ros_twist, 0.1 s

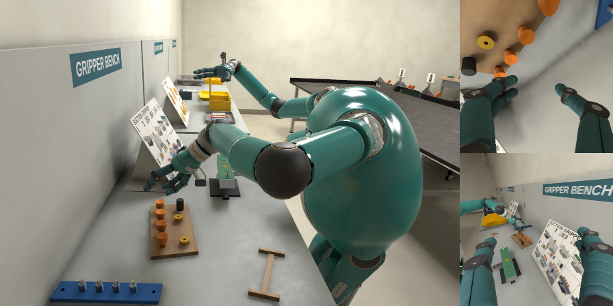R 523 -285 379, 24 96 -13, 97 -24 3, 126, tips 0 -75 146, 12 74 147, -12 74 147. L 530 278 139, 69 7 -72, 37 83 42, 60, tips 0 39 146, 12 -38 147, -12 -38 147. Base. Camera 223 1000 536, 15 -93 -35, -98 -18 5

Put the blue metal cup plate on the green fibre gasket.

right_twist: {linear: {x: 0.000, y: 0.000, z: 0.000}, angular: {x: 0.00, y: 0.00, z: 0.00}}
right_gripper: {position: 0.126}
right_thumb: {thumb_x: 0.000, thumb_y: 0.000, thumb_z: 0.000}
right_index: {index_x: 0.000, index_y: 0.000, index_z: 0.000}
right_middle: {middle_x: 0.000, middle_y: 0.000, middle_z: 0.000}
left_twist: {linear: {x: 0.051, y: 0.145, z: -0.007}, angular: {x: 0.06, y: 0.35, z: 0.44}}
left_gripper: {position: 0.061}
left_thumb: {thumb_x: 0.000, thumb_y: 0.000, thumb_z: 0.000}
left_index: {index_x: 0.000, index_y: 0.000, index_z: 0.000}
left_middle: {middle_x: 0.000, middle_y: 0.000, middle_z: 0.000}
cmd_vel: {linear: {x: 0.003, y: 0.002}, angular: {z: 0.00}}
